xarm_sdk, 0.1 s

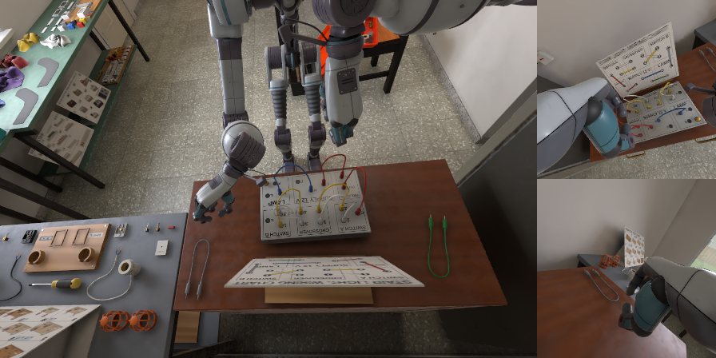R 740 -309 79, 30 -25 -92, 41 -84 37, 8, tips 24 38 133, 27 78 135, 8 54 93. L 639 60 333, -25 -5 -97, -95 -17 25, 8, tips 24 -38 133, 26 -78 136, 9 -54 93. Base. Camera 1030 -27 799, -49 -12 -86, 3 99 -16
right.set_servo_cartesian([740.2, -309.3, 78.7, 158.3, -8.7, 29.5])
right.set_gripper_position(57)
right.move_thumb(23.7, 38.1, 133.3)
right.move_index(26.5, 78.4, 135.3)
right.move_middle(8.2, 54.4, 92.9)
left.set_servo_cartesian([638.5, 59.9, 332.8, 165.5, -0.2, -80.0])
left.set_gripper_position(57)
left.move_thumb(24.0, -38.0, 133.1)
left.move_index(26.1, -78.4, 135.6)
left.move_middle(8.7, -54.2, 93.0)
base.move(0.0, 0.0, 0.0)

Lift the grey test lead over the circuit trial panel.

right.set_servo_cartesian([760.8, -318.8, 78.2, 163.0, -8.1, 20.8])
right.set_gripper_position(60)
right.move_thumb(24.3, 37.5, 133.2)
right.move_index(27.1, 78.1, 135.2)
right.move_middle(8.0, 54.4, 92.3)
left.set_servo_cartesian([638.6, 60.2, 332.7, 165.4, -0.3, -80.0])
left.set_gripper_position(59)
left.move_thumb(24.4, -38.2, 133.6)
left.move_index(26.0, -78.2, 135.6)
left.move_middle(8.7, -54.2, 93.2)
base.move(0.0, 0.1, 0.0)
